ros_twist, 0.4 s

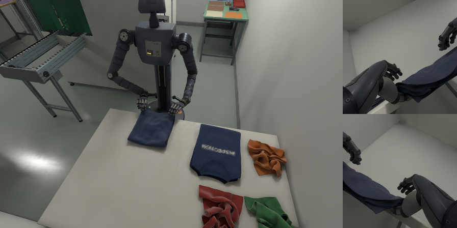R 479 14 848, 88 28 -38, 36 11 93, 46, tips 15 14 125, 21 77 126, 4 74 125, -12 74 122, -28 72 109. L 480 217 848, 88 -29 -38, -36 12 -93, 48, tips 15 -12 125, 21 -77 126, 4 -74 125, -13 -74 122, -28 -90 109. Base. Camera 1257 398 1767, -64 -15 -75, -22 98 -1

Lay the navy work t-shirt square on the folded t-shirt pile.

right_twist: {linear: {x: -0.004, y: 0.000, z: -0.011}, angular: {x: 0.00, y: 0.00, z: 0.00}}
right_gripper: {position: 0.030}
right_thumb: {thumb_x: 0.000, thumb_y: 0.014, thumb_z: 0.000}
right_index: {index_x: 0.000, index_y: -0.019, index_z: 0.000}
right_middle: {middle_x: 0.000, middle_y: -0.016, middle_z: 0.000}
right_ring: {ring_x: 0.000, ring_y: -0.016, ring_z: 0.000}
right_little: {little_x: 0.000, little_y: -0.017, little_z: 0.000}
left_twist: {linear: {x: -0.003, y: 0.000, z: -0.009}, angular: {x: 0.00, y: 0.00, z: 0.00}}
left_gripper: {position: 0.032}
left_thumb: {thumb_x: 0.000, thumb_y: -0.016, thumb_z: 0.000}
left_index: {index_x: 0.000, index_y: 0.021, index_z: 0.000}
left_middle: {middle_x: 0.000, middle_y: 0.016, middle_z: 0.000}
left_ring: {ring_x: 0.000, ring_y: 0.016, ring_z: 0.000}
left_little: {little_x: 0.000, little_y: 0.000, little_z: 0.000}
cmd_vel: {linear: {x: 0.000, y: 0.000}, angular: {z: 0.000}}
